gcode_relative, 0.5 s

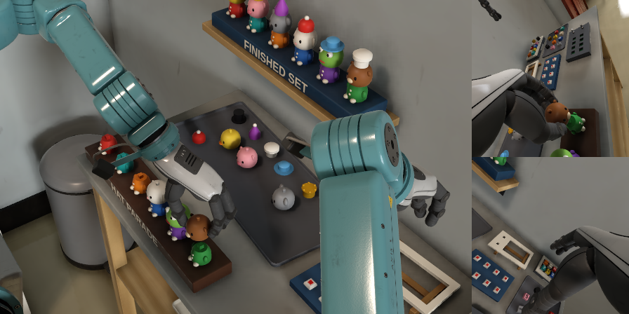R 570 -274 250, 0 0 -100, 100 0 0, 96, tips 15 -12 123, 21 106 124, 4 106 125. L 451 -16 111, 0 0 -100, -61 79 0, 32, tips 15 -22 124, 23 -70 125, 6 -68 125. Base. Camera 120 -591 832, 43 61 -66, 82 -57 0

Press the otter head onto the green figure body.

T2 G91 G1 X0.7 Y0.2 Z-14.0 A-0.6 B0.3 C-1.0 S16.4
